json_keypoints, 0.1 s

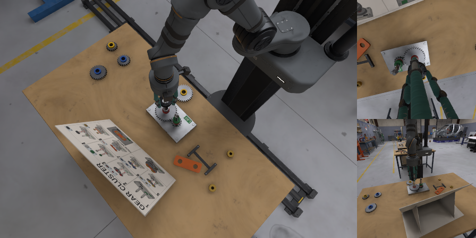R 499 -160 153, 0 0 -100, 50 -86 0, 54. Base. Camera 722 123 953, -24 -22 -94, -74 67 3
{"arm": {"points": [499.6, -159.5, 273.1, 480.8, -128.0, 153.1, 517.7, -191.6, 153.2]}, "base": [0.0, 0.0, 0.000]}

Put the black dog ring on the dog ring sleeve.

{"arm": {"points": [500.9, -158.0, 245.9, 483.8, -129.0, 125.8, 517.8, -187.6, 125.9]}}
